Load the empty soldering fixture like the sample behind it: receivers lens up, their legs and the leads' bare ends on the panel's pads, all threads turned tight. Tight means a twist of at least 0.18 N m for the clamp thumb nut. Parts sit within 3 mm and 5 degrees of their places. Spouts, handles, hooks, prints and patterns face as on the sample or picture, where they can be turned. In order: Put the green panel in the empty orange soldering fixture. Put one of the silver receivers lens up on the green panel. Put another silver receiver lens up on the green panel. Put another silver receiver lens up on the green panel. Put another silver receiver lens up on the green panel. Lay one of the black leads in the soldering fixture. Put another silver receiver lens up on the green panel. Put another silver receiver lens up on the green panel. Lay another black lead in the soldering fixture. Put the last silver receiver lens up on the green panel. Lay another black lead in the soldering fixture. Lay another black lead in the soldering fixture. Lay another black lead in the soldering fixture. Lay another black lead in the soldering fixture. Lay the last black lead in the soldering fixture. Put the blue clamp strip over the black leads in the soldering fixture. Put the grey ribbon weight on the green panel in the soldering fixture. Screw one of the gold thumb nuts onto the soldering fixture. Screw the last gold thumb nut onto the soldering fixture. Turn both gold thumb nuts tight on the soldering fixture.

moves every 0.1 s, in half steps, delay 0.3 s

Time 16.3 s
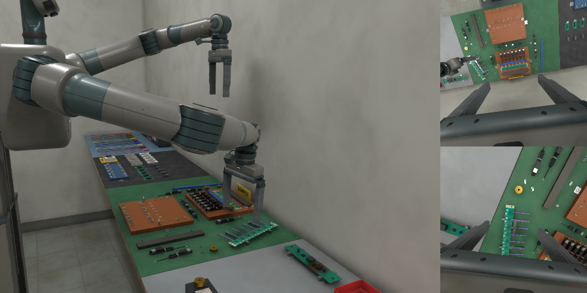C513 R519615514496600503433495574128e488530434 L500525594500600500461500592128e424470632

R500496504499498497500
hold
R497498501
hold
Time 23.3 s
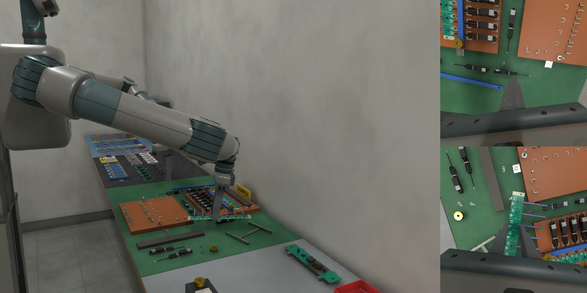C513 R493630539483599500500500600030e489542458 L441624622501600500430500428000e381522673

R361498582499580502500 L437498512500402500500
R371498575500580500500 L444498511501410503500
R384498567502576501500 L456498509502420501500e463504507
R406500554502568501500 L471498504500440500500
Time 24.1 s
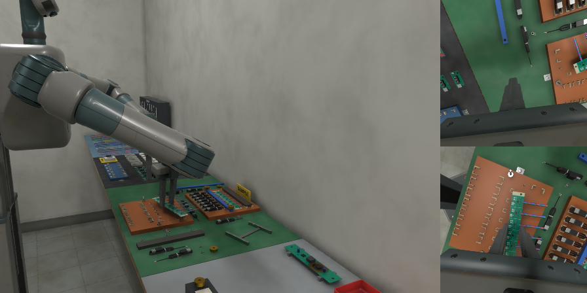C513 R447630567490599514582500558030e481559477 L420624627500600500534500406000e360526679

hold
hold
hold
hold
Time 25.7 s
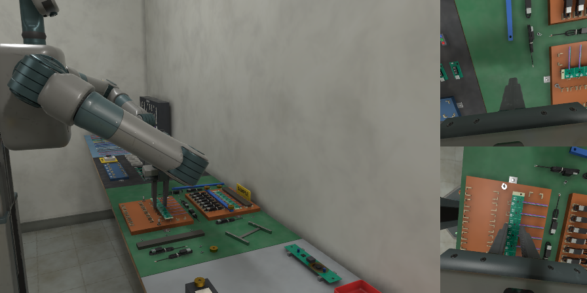C513 R441633570493599515591500543030e477564481 L418624627500600500542500409000e359526679

R500510500 L546498487500584500500e556490489
R498510499 L555498485502596501500e567484487
R499508497 L565496482500602500500
R499504497 L571496482500604500500
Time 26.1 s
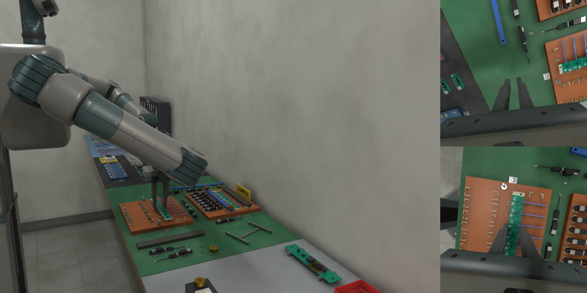C513 R441634571493598516591500542030e476565481 L422624626500600500515500401018e364526678

L574498481500606500500
R499504497500500500510 L576500480500606500500
R499504497500500500506 L574506481500606500500e579490468
L571514482500606500500e575492467
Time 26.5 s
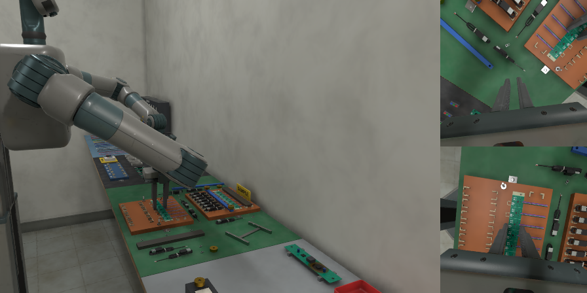C513 R441635571493598516591500542030e476566481 L432624624500600500462500408018e374524676

L561528485501602498500e567504466
R499502497 L551538485501594498500e555516468
R499490497 L537544488501576498500e546520470
R499476497 L527544491501556498500
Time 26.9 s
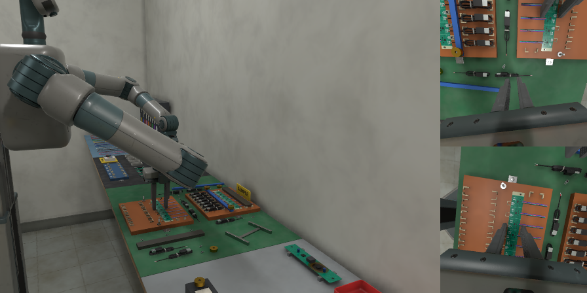C513 R441635571493598516591500542036e476566481 L447626620499600500410499457018e390522669

R507458498502504501500 L515536495501534498500
R519450496502510501500 L506524496
R543460495502520501500 L501510498
R565476493502530501482 L499502497500502500500
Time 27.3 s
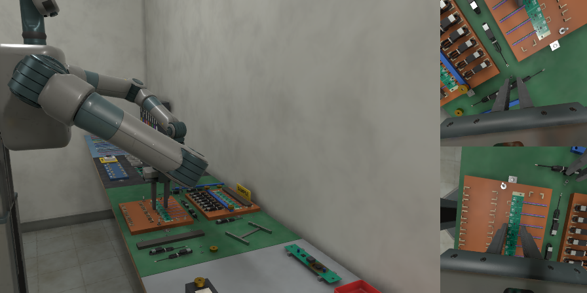C513 R441634571493598516591500542036e477565481 L453633619500600500400500497018e395525666

R595490492502542501500
R622496489502550501500
R644498487503554499500
R656498485503554499500
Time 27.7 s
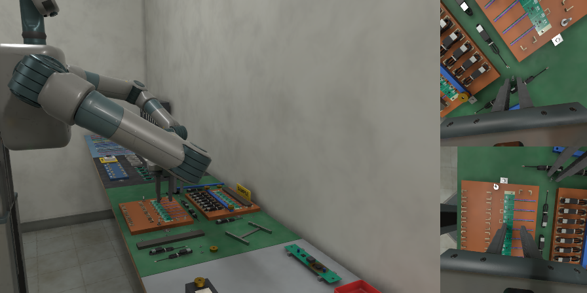C513 R448627570494598517595500533027e479562478 L454636619500600500400500504018e396526665

R661498487503554499500
R664498486503554499500
R664498486503552497500
R663498483503554497500
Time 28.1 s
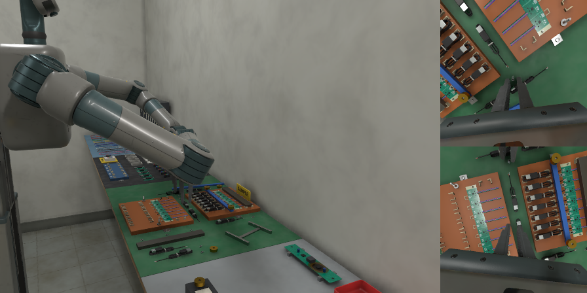C513 R472627569499598519600500502018e481560471 L454636619500600500400500505018e397526665

R661498483501554496500
R656498485501554496500
R640498487501552496500
R620502488501548496500
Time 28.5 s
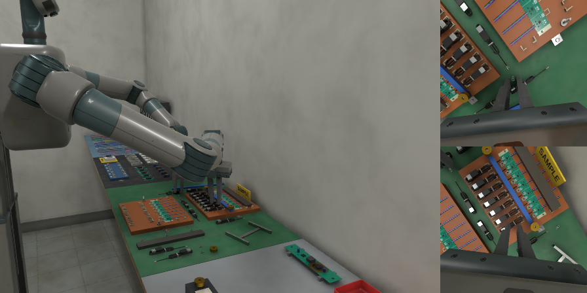C513 R501627566506598520595501469018e483557469 L454636619500600500400500505018e396526665

R592520490501540496500
R565536493501530496500
R536546497501520496500
R516542498
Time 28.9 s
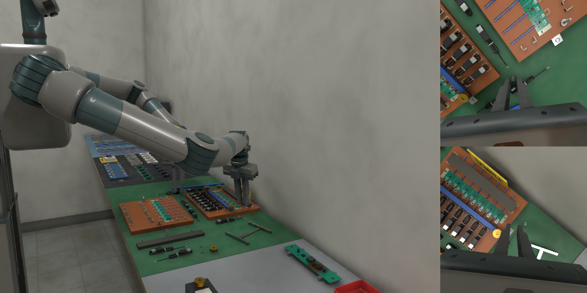C513 R530628564513598517578500438018e484553476 L454636619500600500400500505018e396526665

R504528500
hold
hold
hold
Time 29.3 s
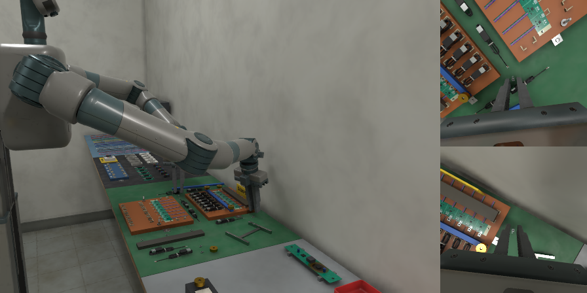C513 R536634563516597516571500429018e482555479 L454636619500600500400500505018e396526665

hold
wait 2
R498496499
hold
hold
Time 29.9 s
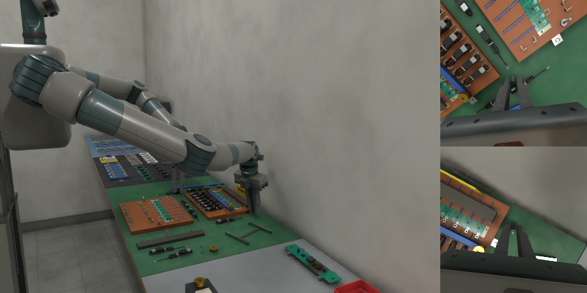C513 R537636563517597516571500429018e482556480 L454636619500600500400500505018e396526665

R496500500500496500500 L498502499500498500500
R496502500499492502500 L498506499500496500500
R496508499499490502500 L499512497
R498510499499492502500 L499518497
R498512499 L498522499500498500500
R500510500500498500500 L498524499
R500506500
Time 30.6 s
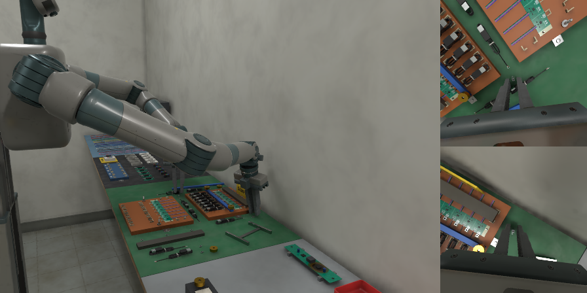C513 R536637563515597516574500432018e482556481 L455636619500600500400500503018e397527664

R500502500500500500482 L498524499499500497482
hold
L506524500498500495500
hold
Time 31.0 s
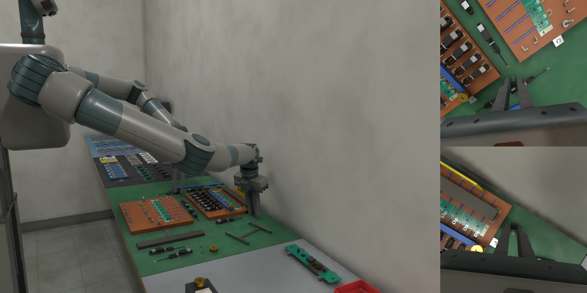C513 R536639563515598517575500433018e481557482 L455636619499600501400499502018e398527664

R504498501 L512522502
R502486501 L511512504
R500470500500498500500 L509496510
R496450500500494500500 L502464511500498494500
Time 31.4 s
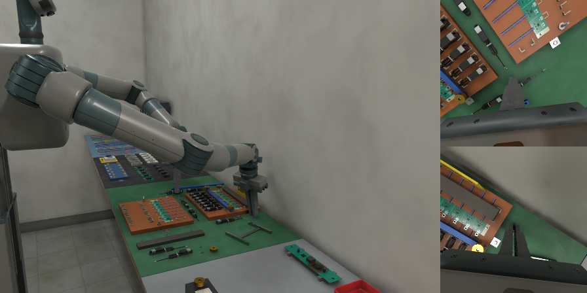C513 R535639563515598517575500433005e481557482 L453636618497600501400497502000e398527664

R484434498500486500500 L492432505500492496500
R464438495500466500500 L483422500500476496500
R445456487500446500500 L473438503501458498500
R423480483502424501500 L464464503500436500500e475486516
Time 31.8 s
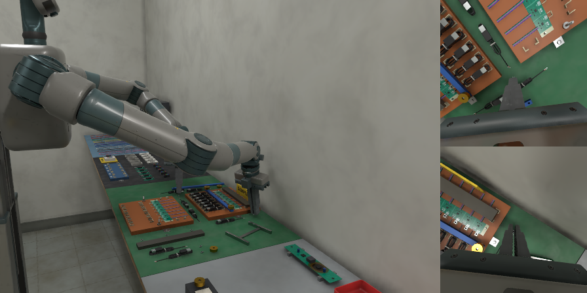C513 R537635563514598517575500434005e483555480 L455636619499600500400499502000e397526664

R405494479501408503500 L458486509499418502500e468498518
R385500475499398502500 L446498513499406502500e455508521
R370500471499394502500 L435500514500402500500e443514525
R360500470499392502500 L428498515500402500500e439516524
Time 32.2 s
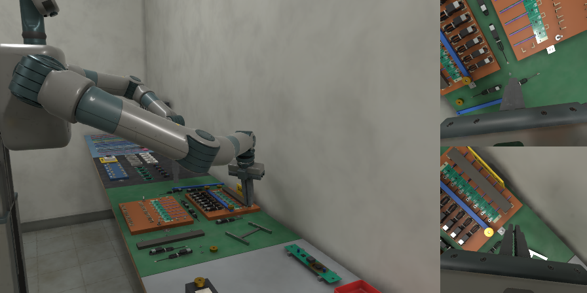C513 R528626562510597520591499459005e485552472 L451624619501600500402501479000e391521669

R357500466499392502500 L426498514500402500500e434510526
R357500464499392502500 L426498514500400500500
R360500463499392504500 L428500515500400500500
R360500463499392504500 L431500512500400500500
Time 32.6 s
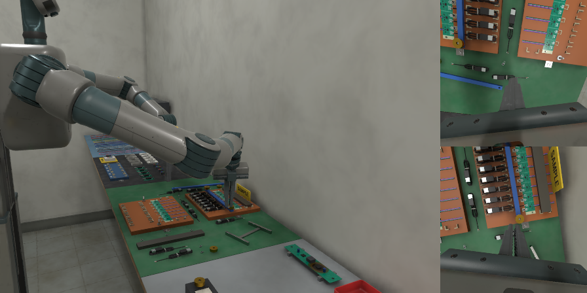C513 R507626558496598522598499521005e485552461 L441624622500600500430500428000e381522673

R360498463499392502500 L436500512500402500500
R362500462499392502500 L444498511500410500500e449508510
R367500462499392502500 L456498509500420500500e461504506
R383500466499394502500 L469498503500440500500
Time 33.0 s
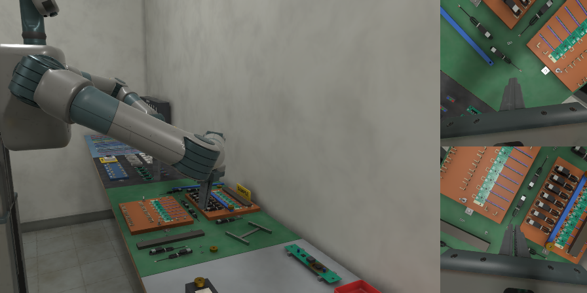C513 R482626551484598514564500576005e485552457 L428624625500600500484500401000e368525677

R400500470499400502500 L480500501502460501500
R422510474499416502500 L489498500502478501500
R443520482499434502500
R465530486499458502500
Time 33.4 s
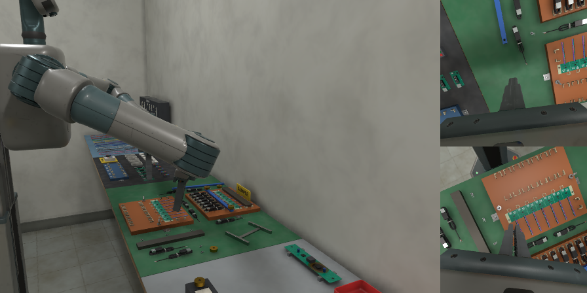C513 R459626545478598501504499600005e485552461 L419624627500600500534500406000e360526679

R481532493500478500500
R491524495
hold
R498502499500500500500
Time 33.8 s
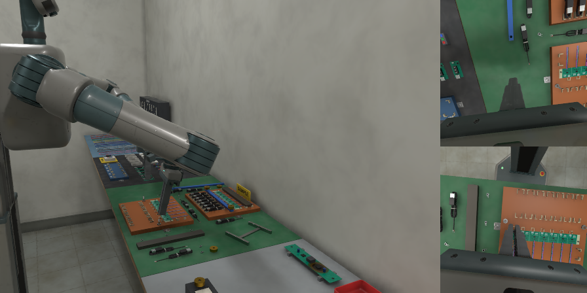C513 R448630542479597491461500592005e485553467 L418624627500600500543500410000e359526679

hold
hold
R501500498 L503498497500510500518
R501504498 L510498495500522500500
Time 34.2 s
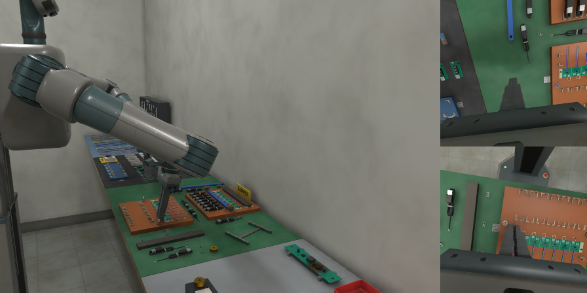C513 R447633542480597491458500591005e484554467 L418624627500600500543500410000e359526679

R501508496 L520498493500544500500
R499510497 L531498491500562500500
R499510497 L544498487500582500500e556488489
L555498485500596500500
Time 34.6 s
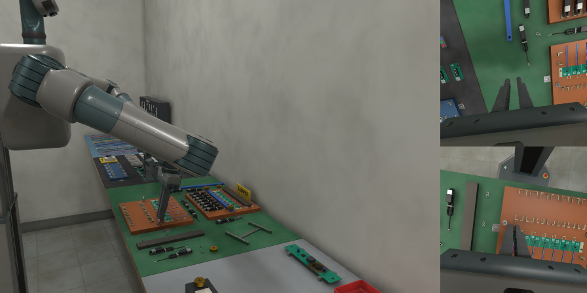C513 R447633542479597490458500591005e484554468 L419624627500600500538500407018e359526679

R499502497 L565498482500604500500
R497502497 L573498483500606500500
L576498482500606500500
R497502497500500500510 L576498480500606500500e582488470
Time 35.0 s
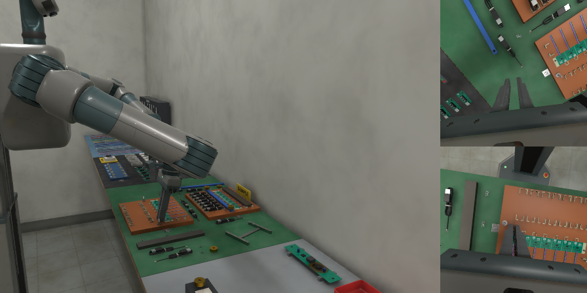C513 R447635542480597490458500591005e484555468 L426624625500600500493500400018e367524678

R497502497500500500508 L573506479500606500500e581488467
L569514482500604500500
L561528485501600498500
R499496497 L550538487501594498500
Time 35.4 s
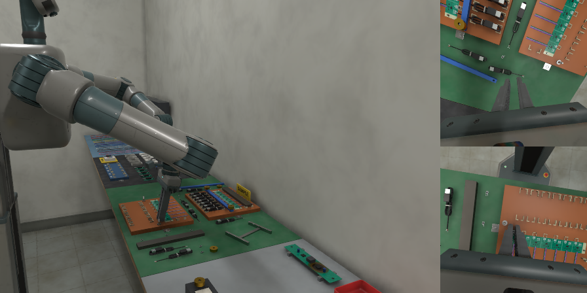C513 R447635542480597490458500591015e484555468 L439624622500600500434500425018e381523673

R499484497 L538544489501578498500
R499472497 L527544491500558500500
R496458488501500496500 L515536495500534500500
R489454472504502495500 L506524496
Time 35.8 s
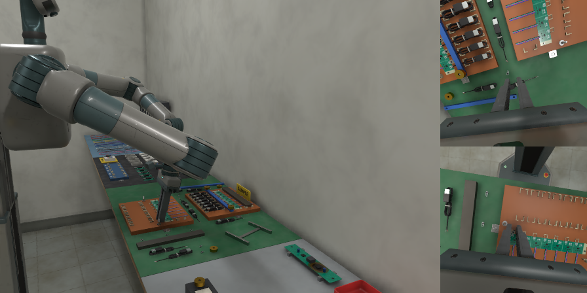C513 R447635541480597490458500591013e483555468 L451629620500600500403500478018e392523668

R478466445506504490500 L500512500
R470482418506506483505
R463496396508508479500
R460504386509510478500
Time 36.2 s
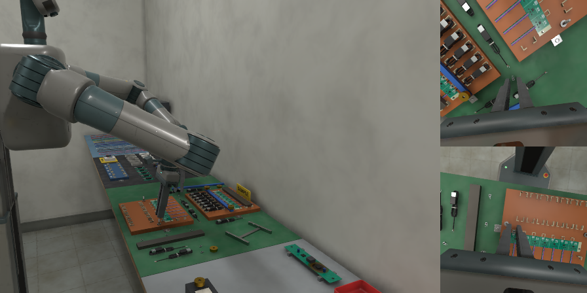C513 R446629540481598491458500591013e485552466 L455636619499600500400499504018e396526665

R464522398508508479500
R470540422506506485500 L499498497
R482548452504504491500
R490544477
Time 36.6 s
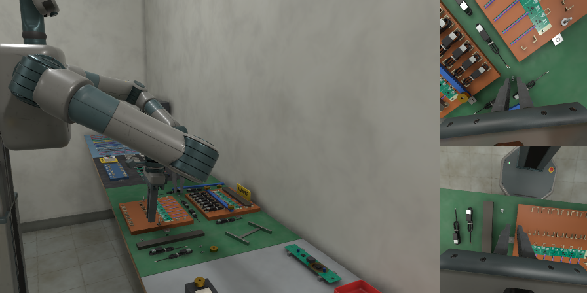C513 R440628521494600498463500593018e482554446 L454637619500600500400500504018e396527665

R497528490
hold
R498502499
hold
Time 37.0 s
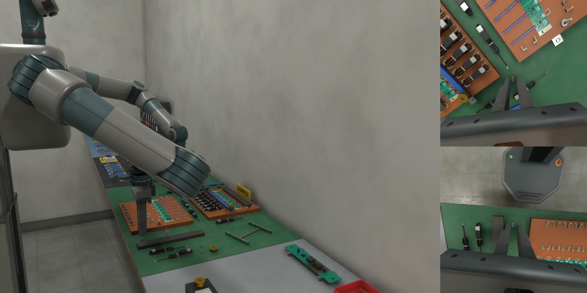C513 R437635513500600500465500594018e479558440 L455637619500600500400500504018e396527665

hold
R498500499 L498500499
R500504500 L498504499
R500508500 L498508499500498500500
R498512499 L499512497
R498512499 L499510497501498498500
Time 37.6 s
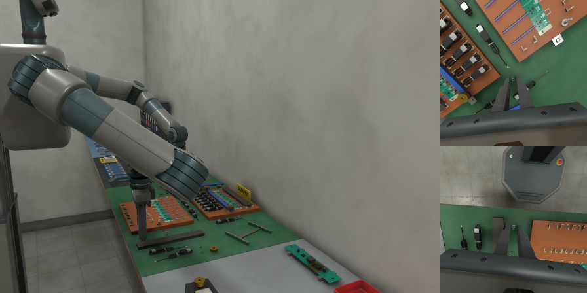C513 R437637513500600500465500594018e478559440 L455637619500600500400500504018e396527665

R498510499 L499508497
hold
R496500499500500500482 L498500499500500500482
hold
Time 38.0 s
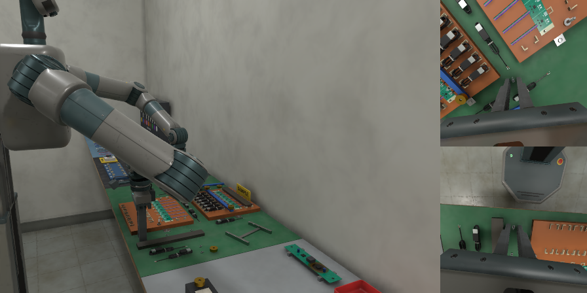C513 R437639513500600500465500594018e478560440 L455639619500600500400500503018e397528664

hold
hold
L498496499
R501486498 L498486499e504490500
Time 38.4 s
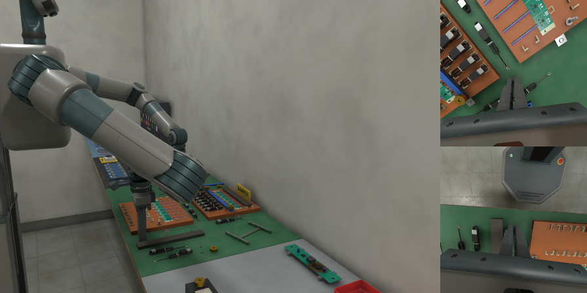C513 R437639513500600500465500594005e478560440 L454639619500600500400500503005e397529664

R500472500 L498470499e503478503
R500448504 L497444501500496500500
R503436514500498500500 L494424500500490500500
R507442537 L487426501500474500500
R514462559498496499500 L477444504500458500500
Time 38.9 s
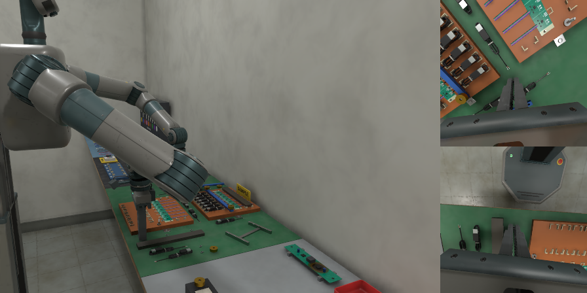C513 R437637513500600500465500594005e478559440 L455637619500600500400500503005e397527664

R522480592500494500500 L463468507499436502500
R529492614500492500500 L453486512499418502500e462502520
R531496625501492498500 L442496512500406500500e452504524
R529500620501492498500 L433500513500402500500
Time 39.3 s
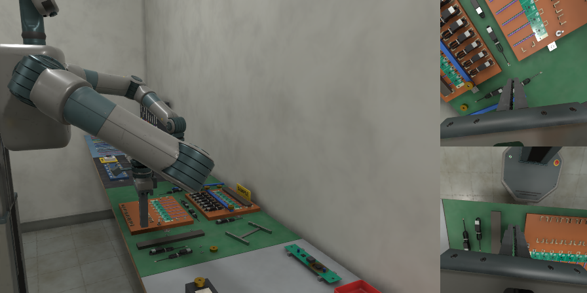C513 R438628518500600500464500593005e482555446 L453625619501600501401501489005e393521668

R524508599 L428498513500402500500
R517518573503496499500 L426498514500400500500
R511528545 L427498513500400500500
R505532521 L428498513500400500500e432512521
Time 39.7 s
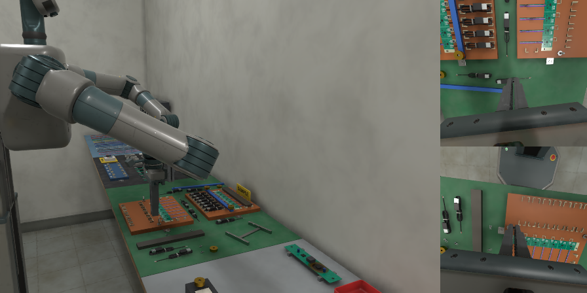C513 R444627539500600499459501591005e484554466 L444624621500600500420500440005e385521672

R502524505 L431498512500400500500e438508517
R500512500 L437498512500402500500
L445498509500410500500
L457498507500420500500
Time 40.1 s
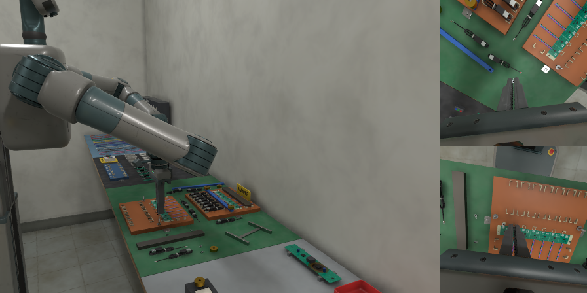C513 R446632550500600500458500591005e483556474 L431624624500600500469500405005e372524676

L471498504500440500500
L480498503499460502500
L489498500500480500500
hold
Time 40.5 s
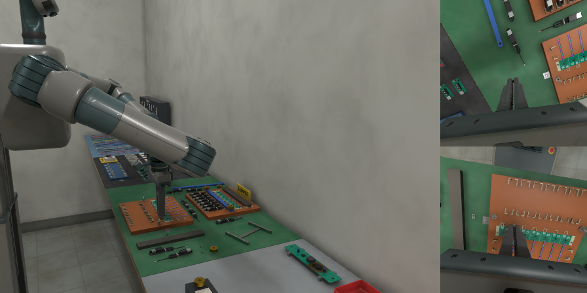C513 R446633550500600500458500591005e482557474 L421624626500600500525500403005e361526679

L499498497502498501500
L499498497
hold
L499498497500500500500
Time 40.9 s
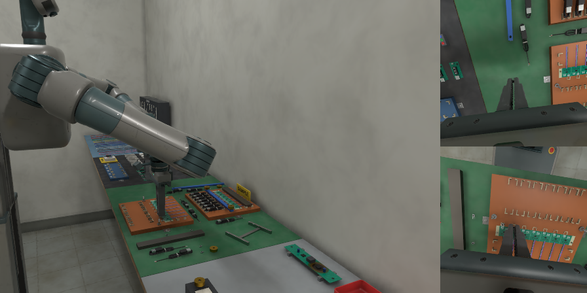C513 R446633550500600500458500591005e482557474 L418624627500600500542500409005e358526679

hold
R499500497
R499502497
R499506497499498502500
R501508496
R501510496
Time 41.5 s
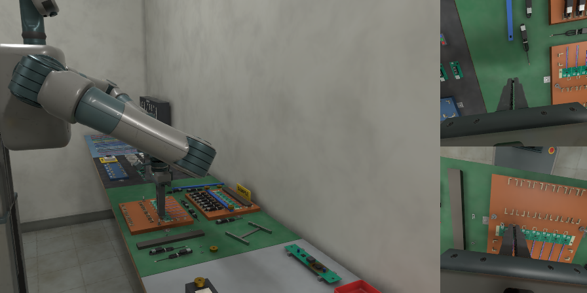C513 R446633550500600500458500591005e482557474 L418624627500600500542500409005e359526679

R500508496
hold
R497502497
hold
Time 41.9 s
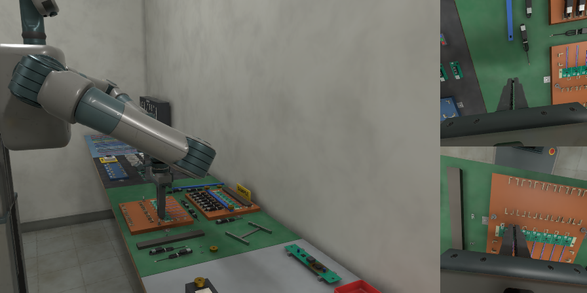C513 R447635550499600500457500590005e482557474 L418624627500600500542500409005e359526679

hold
R499500497500500500510 L501498492
R499500497500500500508 L503498480
L508498456e540506492
L517498427e567514483
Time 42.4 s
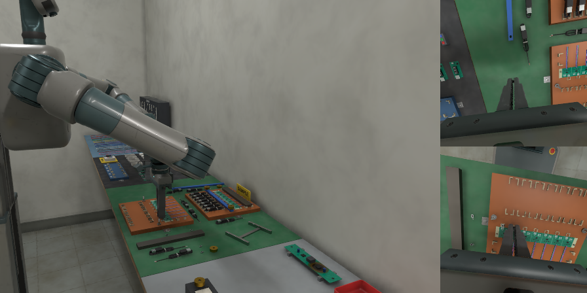C513 R446635550500600500457500590005e482557474 L418624627500600500542500409005e359526679

R499492497 L524498398e596526468
R499480497 L531498368e618538455
R501466492 L532498356e627544442
R505454482502502501500 L532498356e627546431
